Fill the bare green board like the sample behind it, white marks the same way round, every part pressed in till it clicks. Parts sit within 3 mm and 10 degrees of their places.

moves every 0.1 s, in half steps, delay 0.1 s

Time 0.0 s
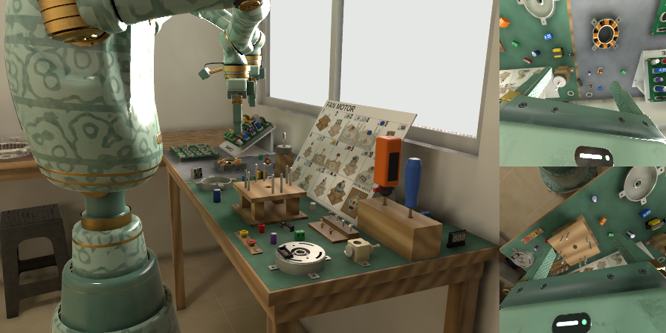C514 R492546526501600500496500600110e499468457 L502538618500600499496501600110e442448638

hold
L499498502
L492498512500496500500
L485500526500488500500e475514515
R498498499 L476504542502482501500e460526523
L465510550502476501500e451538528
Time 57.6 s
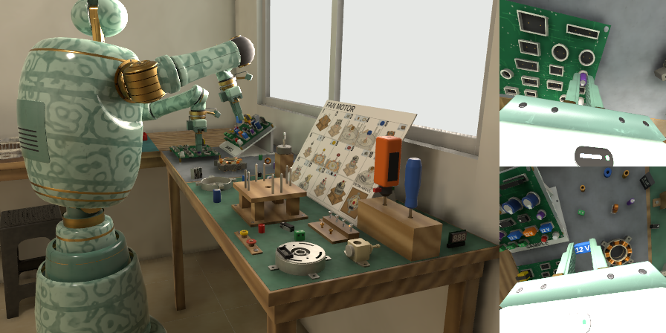C514 R491557664530595511535500406027e493495589 L447591674500600500530500405013e377553682

L496514498
L496512498
hold
hold
L496520498
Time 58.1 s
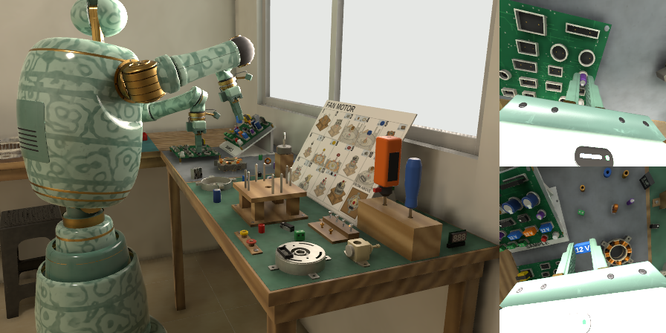C514 R490557664530595511535500406027e493495589 L447591674501600501530500405013e377554682

L496526498
L496528498
L496524498
L496510498
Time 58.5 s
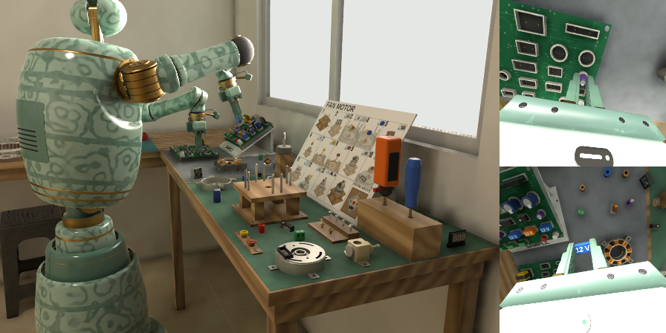C514 R490557664531595511535500406027e493495589 L447591674501600501530500405013e377554682

L498496499
L498492499
L498492499500500500500
hold
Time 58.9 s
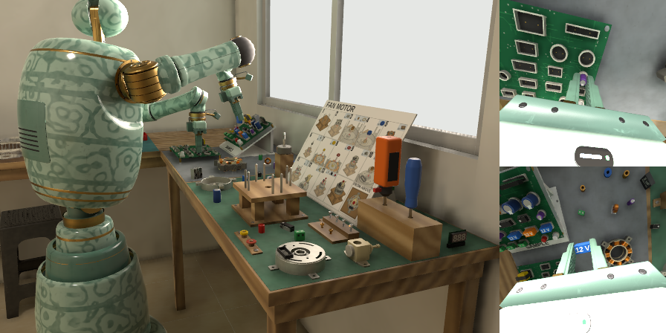C514 R491557664530595511535500406027e493495589 L447591674501600500530500405013e377554682

hold
L498492499500500500522
hold
hold
hold
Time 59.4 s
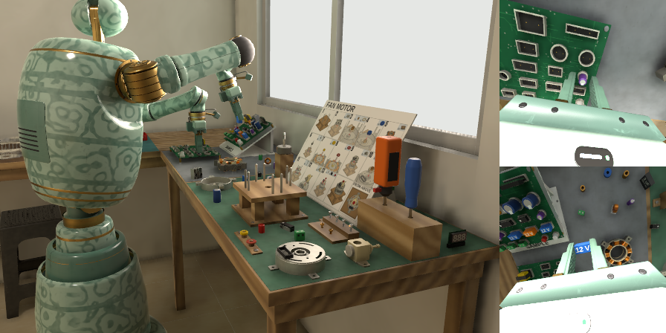C514 R490557664530595511535500406027e493495589 L447590674501600500530500405035e377553682

L500496500
L498470504500494500500
L495442511500486500500
L490424531500466500500
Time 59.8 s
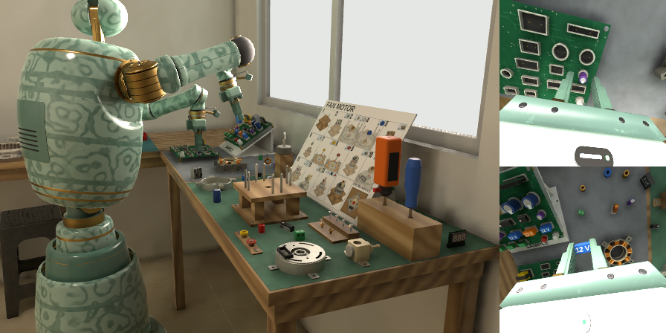C514 R491557664530595511535500406027e493495589 L447588675501600500531500405035e377551684

R496500500 L488416550500444500500
R477510502 L484422568500426500500
R453520507 L480432577500414500500
R431530510 L478438580500410500500
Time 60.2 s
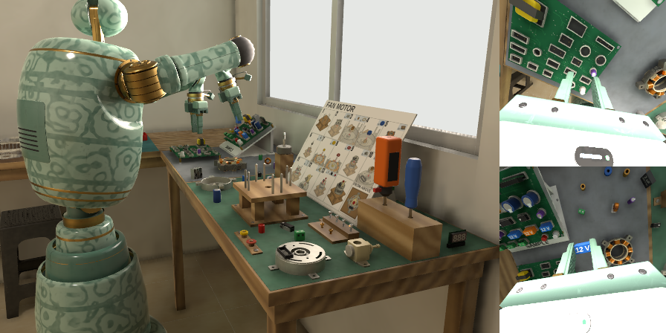C514 R489558664530595511535500406027e492495590 L445571685501600500565500424035e375535692

R420536511 L479442578500414500500
R417538512 L485454561500432500500
R415536511 L490470540500454500500e493474506
R415536511 L494484517500478500500e497492501
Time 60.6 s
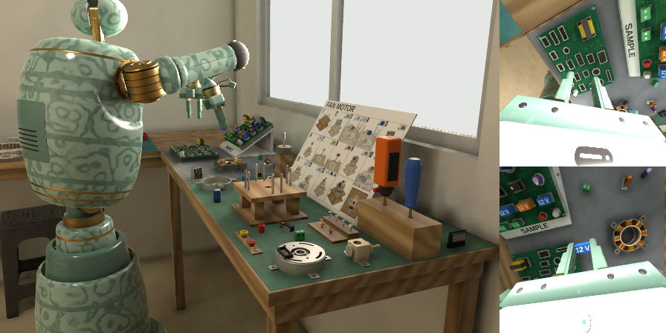C514 R470567668531595511535500406027e486500600 L441558702500600500598500480035e370521698

R415538511 L497494505
R418540510500498500500
R420542511
R427542510
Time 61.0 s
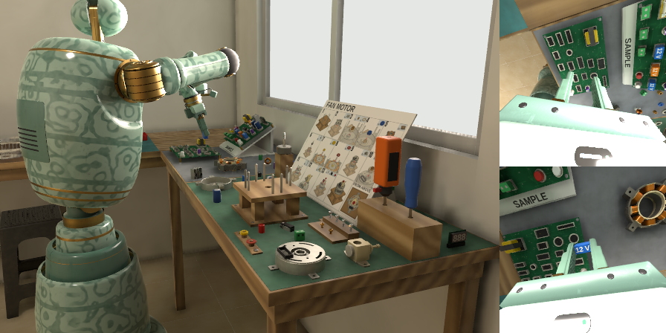C514 R452575670531594511535500406027e477505610 L440557703500600500599500486035e370521698

R437542508
R456538504
R477530502
R491516500
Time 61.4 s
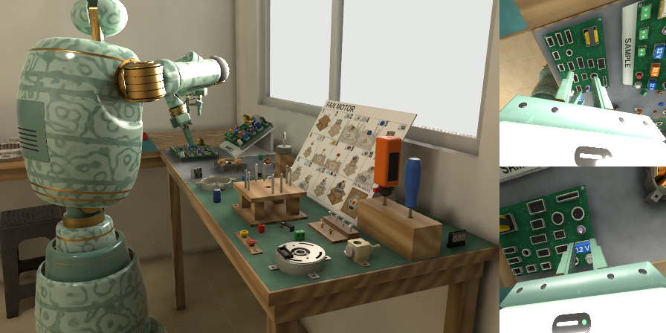C514 R440584672531594511535500406027e470511616 L440557703500600500599500485035e370521698

R496504500
R498500499
hold
hold
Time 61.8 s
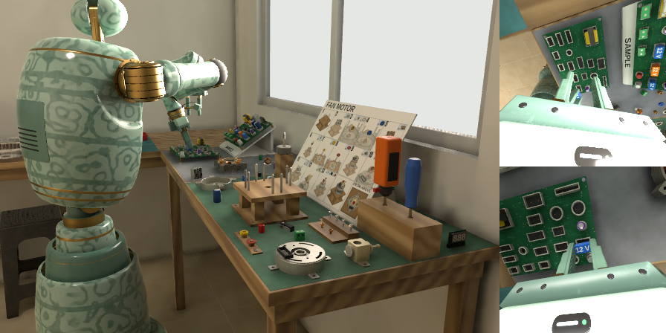C514 R439586672531595512535500406027e470512616 L440557703500600500599500485035e370521698

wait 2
R504508500
R508518502499500502500
R505522503
R500518500
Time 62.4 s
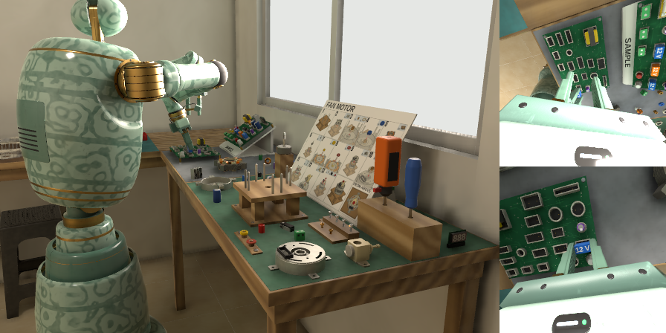C514 R440588672530595511535500406027e470513616 L440557703500600500599500485035e370521698

R496516498
R499518497
R502514496500500500500
hold
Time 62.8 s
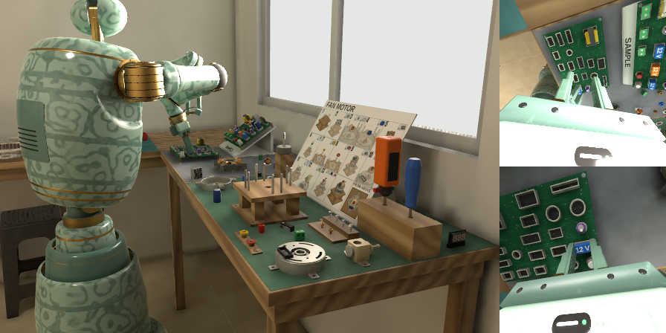C514 R440591673530595512535501406027e470515616 L440557703500600500599500485035e370521698

hold
R500518496
R499526497
R500528496
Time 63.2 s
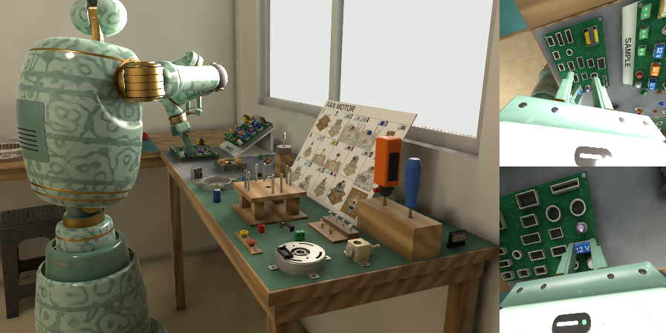C514 R440591673530594512535501406027e470516616 L440557703500600500599500485035e370521698

R500526496 L502502501500498500500
R499512497
R499498497
R499494497
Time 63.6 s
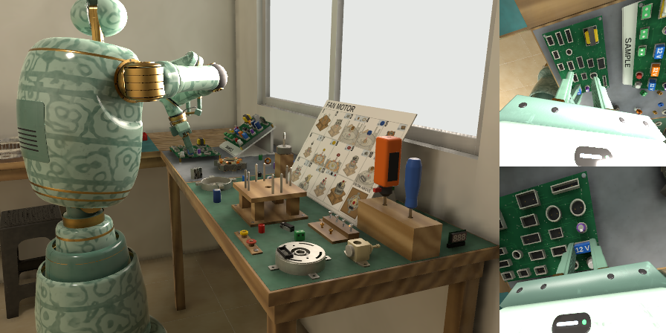C514 R440591673530595512535501406027e470515616 L440557703500600500599500486035e370521698

L498496499
hold
hold
R499494497499500502513
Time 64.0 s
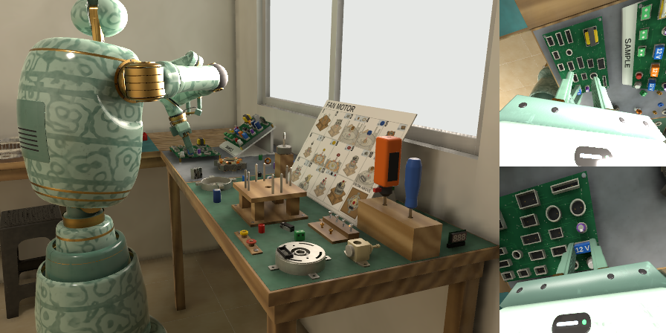C514 R440591673530595512535501406027e470515616 L440557703500600500599500486035e370521698

hold
hold
hold
R500496500
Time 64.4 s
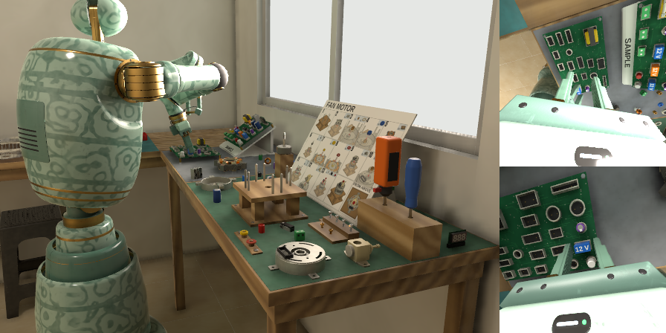C514 R440590673530595512535501406040e470515616 L440557703500600500599500486035e370521698

R497482496
R493464492
R485456480
R480454468
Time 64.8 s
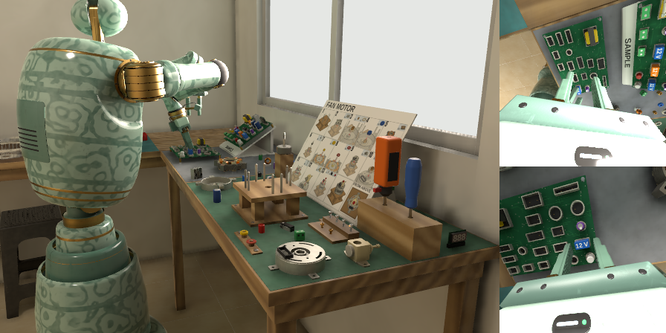C514 R438584671529595512535501406040e471510615 L440557703500600500599500486035e370521698

R477464465498500499500
R477476469
R484488482
R494496493500500500500
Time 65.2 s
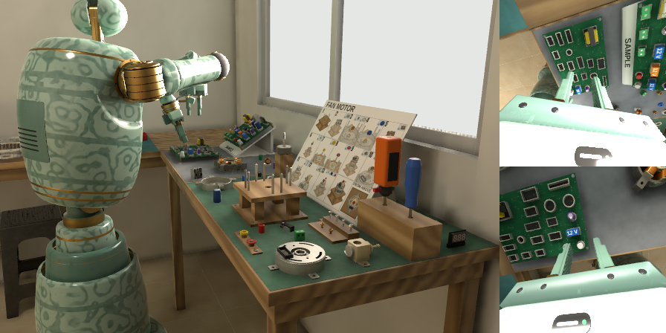C514 R434578665530595511535500406040e471506614 L440557703500600500599500486035e370521698

R499500497
hold
hold
B499499500
B497496501
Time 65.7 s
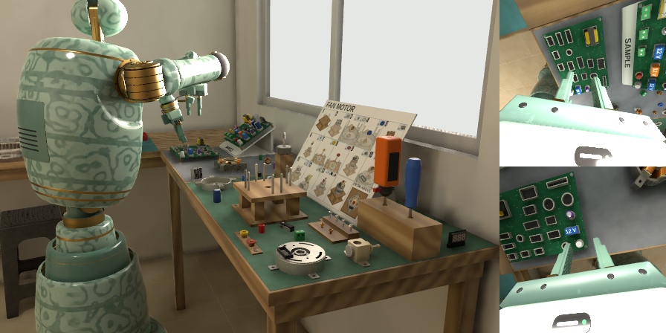C514 R434578664530595511535500406040e472506614 L440557703500600500599500486035e370521697

B495492502
B493489502
B491487502
B488484503
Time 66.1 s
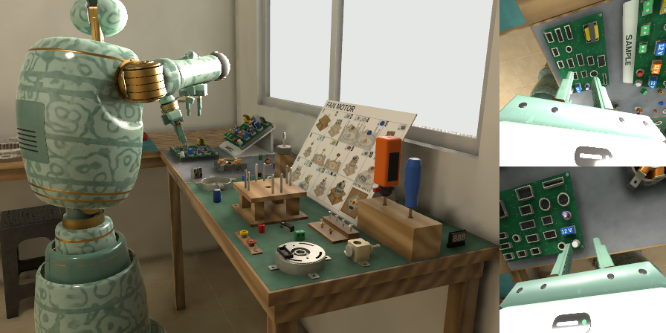C514 R435578660530595511536500407040e473506610 L441557699500600500599500487035e371521692

B486481504
B485478504
B483475504
B481473505
